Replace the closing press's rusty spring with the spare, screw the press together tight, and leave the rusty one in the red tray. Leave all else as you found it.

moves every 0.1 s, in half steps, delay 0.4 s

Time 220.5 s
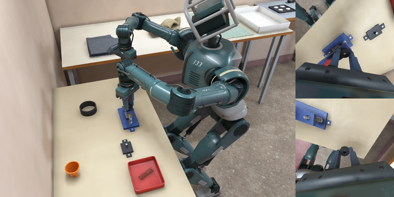C539 R468682532500600500424500565027e481644604 L474693470500600500427500432028e525640414

L500500498500612500500
L500500498500614500500e496510500
L498500498500612500500
L498500498498612500500
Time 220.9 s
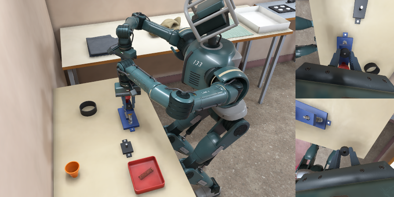C539 R468682532500600500424500565027e481645603 L474693470500600500400500497028e524642414

L498500498498610500500e498508500
L498500498500612500500
L498500498500612500500
L498500498500612500500e498508500
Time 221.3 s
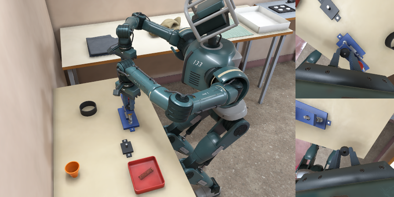C539 R468682532500600500424500565027e481644603 L474693470500600501431500572028e524645413

L498500498500606500500
L498500498500566500500
L498500500500526500500
hold
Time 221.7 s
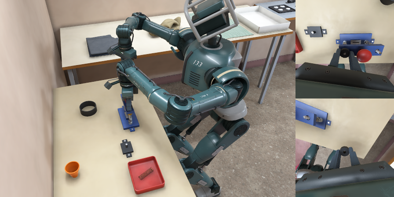C539 R468682532500600500424500565027e481645603 L474693470500600500507500600028e523648413

hold
L498500500500490500510
L498500500500476500507
L498500500500442500500e502490500
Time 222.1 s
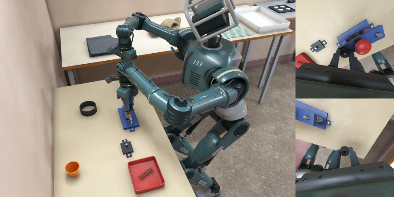C539 R468682532500600500424500565027e481645603 L474693470500600500546500589028e523649413

L500500500500408502500
L500500500500392502500
L500500500500390500500e502488502
L500500500500390500500
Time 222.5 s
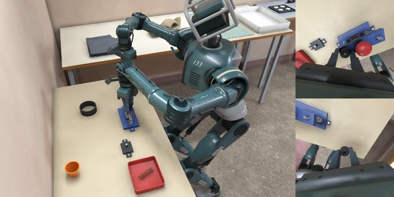C539 R468682532500600500424500565027e481644603 L474693470500600500526500596035e523648413

L500500502500390500500
L502500500500390500500e502484502
L500500500500390500500
L500498500500390500500
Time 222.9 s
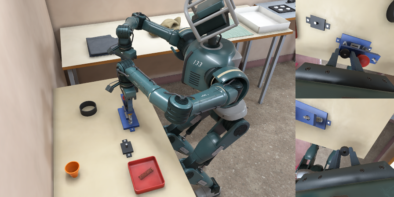C539 R468682532500600500424500565027e481645603 L474693470500600500448500585035e524646413

L500502500500390500500e504486502
L500500500500390500500
L500498500500390500500
L500500500500390500500e504484502
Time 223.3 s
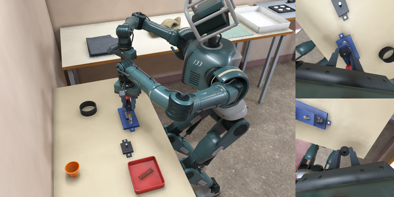C539 R468682532500600500424500565027e481644603 L474693470500600500405500530035e524644413

L500500500500388500500
L500500500500388500500
L500500500500388500500e504480506
L500500500500390500500
